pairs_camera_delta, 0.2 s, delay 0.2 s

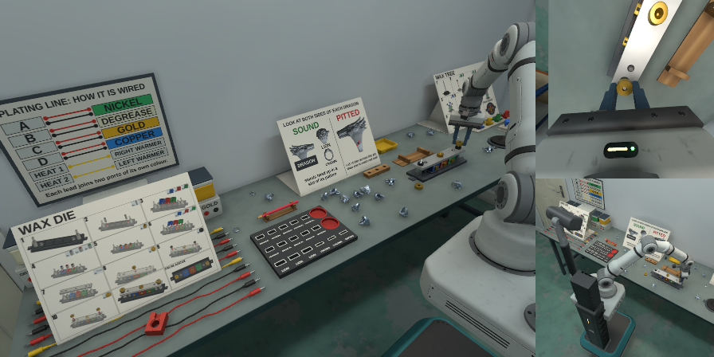R 794 -153 1222, 9 84 53, -83 -23 50, 27. Base. Camera 670, -9 -85 -53

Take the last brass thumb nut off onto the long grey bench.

position x=+30 y=-12 z=-13 rotation rx=+0.5 ry=+4.0 rz=+2.4 grip=-9 | base forward=+0 left=+0 turn_left=+0.0
